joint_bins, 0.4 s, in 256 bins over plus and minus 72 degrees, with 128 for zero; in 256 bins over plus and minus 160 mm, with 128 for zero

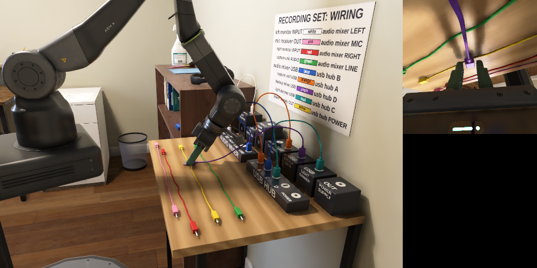R joints 20 61 84 14 64 16, 433 -152 784, -36 37 -86, -73 -69 0, 23. Torso joints 478. Base. Camera 19 -835 1153, 52 79 -34, 84 -55 0

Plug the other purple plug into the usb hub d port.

128 128 128 128 128 128 0 128 128 128 128
